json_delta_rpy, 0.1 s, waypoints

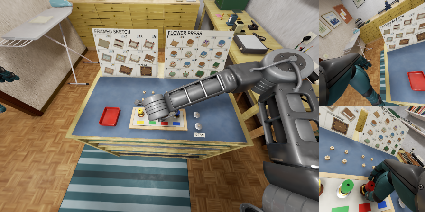R 461 -166 942, 0 1 -100, 56 -83 -1, 33, tips 15 23 124, 24 70 126, 6 71 125, -10 40 66. L 560 272 1212, 0 0 -100, -100 0 0, 96, tips 15 12 123, 21 -106 124, 4 -106 125, -13 -107 122. Base. Head -24 58. Camera 223 -28 1432, 49 -22 -85, -41 -91 0

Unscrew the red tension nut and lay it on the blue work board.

{"right": {"position": {"x": -0.1, "y": -0.4, "z": 0.9}, "rotation": {"roll": -0.8, "pitch": -0.1, "yaw": -51.6}, "grip": 0.35, "thumb": {"thumb_x": 0.2, "thumb_y": -0.7, "thumb_z": 0.1}, "index": {"index_x": 0.0, "index_y": -0.1, "index_z": 0.0}, "middle": {"middle_x": 0.0, "middle_y": 0.0, "middle_z": 0.1}, "ring": {"ring_x": 0.0, "ring_y": 0.2, "ring_z": -0.7}}, "left": {"position": {"x": 0.0, "y": -0.1, "z": 0.4}, "rotation": {"roll": -0.1, "pitch": 0.0, "yaw": 0.0}}, "base": {"forward": 0.0, "left": -0.3, "turn_left": 0.0}, "head": {"pan": 0.4, "tilt": -0.1}}
